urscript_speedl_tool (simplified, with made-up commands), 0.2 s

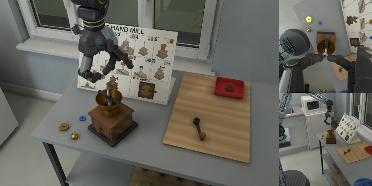R -136 517 680, 0 100 1, 66 -1 75, 10, tips 0 -19 158, 30 107 171, 0 15 160, -30 102 174. Base. Camera 769, -2 66 75, 100 3 0

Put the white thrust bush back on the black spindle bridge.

speedl(in_tool([-0.040, 0.015, 0.026, 0.00, 0.00, 0.00]), a=5)
rq_move(255)
set_thumb([0.000, 0.000, 0.000])
set_index([0.000, 0.000, 0.000])
set_middle([0.000, 0.000, 0.000])
set_ring([0.000, 0.000, 0.000])
set_base([0.000, 0.000, 0.00])
